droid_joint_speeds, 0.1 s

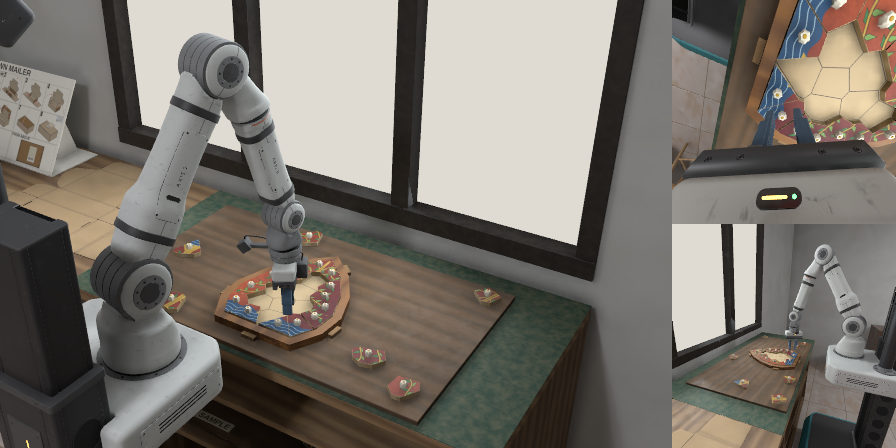R joints 14 26 137 -3 16 -130, 403 -89 823, 1 -2 -100, 88 48 0, 26. Torso joints 476. Base. Camera -787 -958 1849, 74 46 -49, 53 -85 0

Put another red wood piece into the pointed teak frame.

[0.20, 0.22, -0.62, -0.35, 0.30, 0.32, 0.76, 0.000, 0.000, 0.000, 0.00]
